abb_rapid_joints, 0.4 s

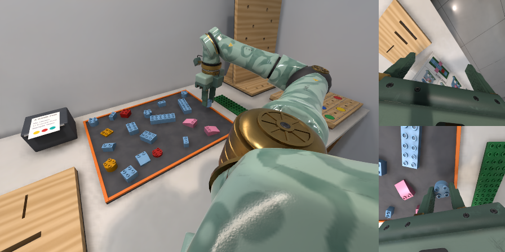R joints 119 118 -85 104 -136 127 -32, 298 -630 63, 0 -1 -100, -46 -89 1, 30. L joints 151 29 -100 98 164 -116 106, 511 110 236, 1 0 -100, 0 100 0, 110. Torso joints 111. Base. Head -73 39. Camera 208 -82 388, 23 -74 -64, -96 -29 0
T_ROB_R: MoveAbsJ [118.8,118.4,-84.8,104.5,-136.0,126.8,-31.9], vmax, fine, tool0;
T_ROB_R: g_MoveTo 30.4;
T_ROB_L: MoveAbsJ [151.1,28.6,-100.2,97.8,163.5,-116.0,106.4], vmax, fine, tool0;
T_ROB_L: g_MoveTo 110.0;
Set_torso [110.9];
Set_base [0.0,0.0,0.0];
Set_head [-72.9,39.4];

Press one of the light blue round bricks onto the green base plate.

T_ROB_R: MoveAbsJ [114.2,114.9,-80.5,84.2,-138.0,126.8,-41.8], vmax, fine, tool0;
T_ROB_R: g_MoveTo 0.2;
T_ROB_L: MoveAbsJ [151.2,28.6,-100.2,97.9,163.6,-116.0,106.4], vmax, fine, tool0;
Set_base [-0.1,-0.1,0.0];
